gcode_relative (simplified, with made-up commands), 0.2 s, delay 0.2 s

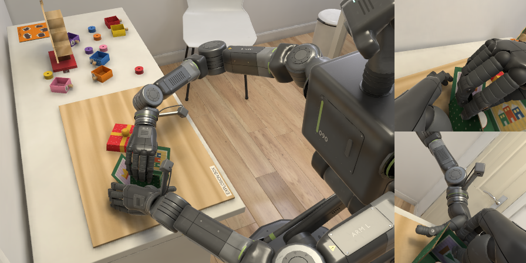R 535 -177 880, 25 43 -86, 27 83 49, 0, tips 15 40 124, 21 54 125, 4 52 124, -12 48 121, -28 50 109. L 546 -184 836, -34 -68 -65, -91 42 3, 96, tips 14 37 105, 21 -129 107, 4 -130 108, -12 -131 104, -31 -125 83. Base. Camera 656 468 1664, -28 -67 -69, -93 37 1

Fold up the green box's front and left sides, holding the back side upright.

T2 G91 G1 X-0.6 Y-0.1 Z0.0 A-0.6 B0.0 C-0.3 S96.0
T2 M100 (thumb) -0.5 -0.8 1.1
T2 M100 (index) 0.0 1.5 1.5
T2 M100 (middle) 0.0 1.1 1.1
T2 M100 (ring) 0.0 1.5 1.5
T2 M100 (little) 0.5 1.6 1.6
